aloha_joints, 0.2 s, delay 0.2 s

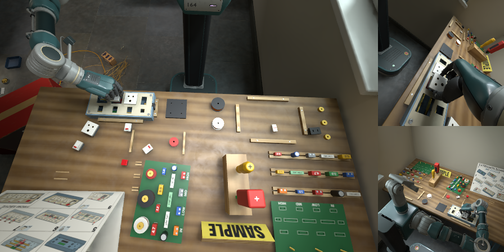R joints 31 80 -33 105 116 -78 -73, 405 -308 77, 1 0 -100, 0 100 0, 28, tips 15 17 124, 15 75 125, 6 45 63, -10 42 56, -22 42 50. Torso joints 642. Base. Camera 719 0 667, -33 -1 -95, -6 100 1
[0.546, 1.405, -0.578, 1.833, 2.032, -1.366, -1.280, 0.29, 0.015, 0.017, 0.124, 0.015, 0.075, 0.125, 0.006, 0.045, 0.063, -0.010, 0.042, 0.056, -0.022, 0.042, 0.050, 0.642, 0.000, 0.000, 0.000]

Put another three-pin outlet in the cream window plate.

[0.536, 1.381, -0.592, 1.817, 2.009, -1.367, -1.292, 0.13, 0.016, 0.034, 0.121, 0.017, 0.058, 0.122, 0.007, 0.045, 0.063, -0.010, 0.042, 0.056, -0.022, 0.042, 0.050, 0.642, 0.000, 0.000, 0.000]
